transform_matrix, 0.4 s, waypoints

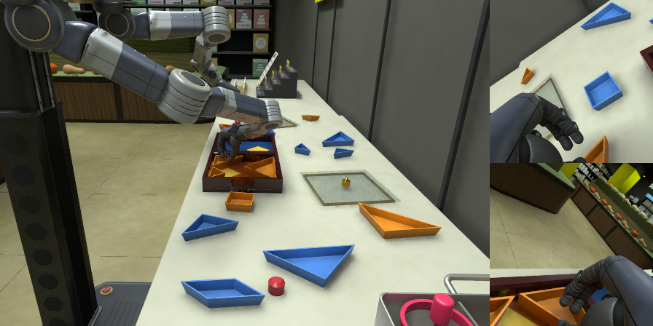R 417 129 51, -19 22 -96, -67 69 29, 13, tips 15 33 124, 24 61 125, 6 61 125, -10 41 63, -21 40 57. L 417 548 107, 6 1 -100, -96 -26 -6, 14, tips 15 -32 124, 23 -61 126, 6 -62 125, -10 -40 66, -22 -39 59. Base. Camera 482 -941 445, -1 93 -36, 100 1 1
right matrix: -0.722 -0.665 -0.192 0.417 -0.692 0.686 0.224 0.129 -0.018 0.295 -0.955 0.051; gripper: 0.013; thumb: 0.015 0.033 0.124; index: 0.024 0.061 0.125; middle: 0.006 0.061 0.125; ring: -0.010 0.041 0.063; little: -0.021 0.040 0.057
left matrix: 0.263 -0.963 0.060 0.417 -0.965 -0.263 0.011 0.548 0.005 -0.061 -0.998 0.107; gripper: 0.014; thumb: 0.015 -0.032 0.124; index: 0.023 -0.061 0.126; middle: 0.006 -0.062 0.125; ring: -0.010 -0.040 0.066; little: -0.022 -0.039 0.059
base: 0.000 0.000 0.000

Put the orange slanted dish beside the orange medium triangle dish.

right matrix: -0.866 -0.488 -0.108 0.408 -0.500 0.839 0.213 0.049 -0.013 0.238 -0.971 0.101; gripper: 0.014; index: 0.023 0.061 0.125; ring: -0.010 0.041 0.066; little: -0.021 0.040 0.059
left matrix: 0.479 -0.873 0.089 0.428 -0.878 -0.476 0.053 0.589 -0.004 -0.103 -0.995 0.067; gripper: 0.015; little: -0.021 -0.039 0.060
